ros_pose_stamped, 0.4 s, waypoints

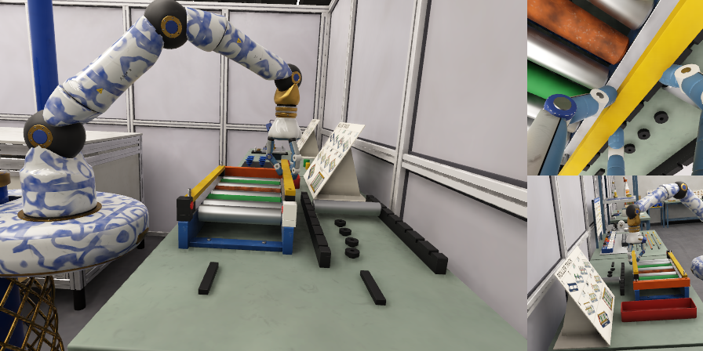R 559 212 132, 0 0 -100, 100 1 0, 56, tips 0 -6 146, 44 27 147, -43 27 147. Base. Camera 535 -666 286, -3 98 -19, 100 4 4
pose: {position: {x: 0.5594, y: 0.2122, z: 0.1317}, orientation: {x: -0.704, y: -0.710, z: -0.003, w: 0.001}}
gripper: {position: 0.0564}
thumb: {thumb_x: 0.0000, thumb_y: -0.0064, thumb_z: 0.1461}
index: {index_x: 0.0439, index_y: 0.0265, index_z: 0.1468}
middle: {middle_x: -0.0434, middle_y: 0.0266, middle_z: 0.1474}
base: {forward: 0.0000, left: 0.0000, turn_left: 0.000}

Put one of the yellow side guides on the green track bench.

pose: {position: {x: 0.5588, y: 0.2109, z: 0.1351}, orientation: {x: -0.706, y: -0.708, z: -0.002, w: 0.001}}
gripper: {position: 0.0414}
thumb: {thumb_x: 0.0000, thumb_y: 0.0049, thumb_z: 0.1400}
index: {index_x: 0.0431, index_y: 0.0171, index_z: 0.1463}
middle: {middle_x: -0.0428, middle_y: 0.0188, middle_z: 0.1471}
base: {forward: -0.0001, left: -0.0003, turn_left: 0.000}
